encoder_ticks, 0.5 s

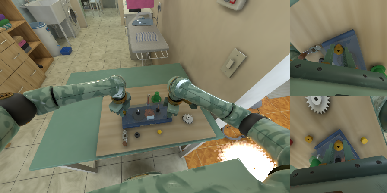R joints 39 38 -49 113 97 -130 -145, 400 -200 88, 1 0 -100, -91 41 -1, 24. L joints 77 18 -94 89 103 -96 153, 449 49 87, -1 0 -100, 78 -63 -1, 24. Torso joints 371. Base. Head -10 51. Camera 129 -13 602, 62 -11 -78, -18 -98 0
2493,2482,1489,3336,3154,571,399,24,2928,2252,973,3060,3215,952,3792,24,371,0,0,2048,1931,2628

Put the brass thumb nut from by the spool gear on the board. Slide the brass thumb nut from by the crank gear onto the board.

2506,2516,1477,3386,3195,558,645,0,2921,2297,997,3108,3216,924,3505,0,371,0,0,2048,1930,2628
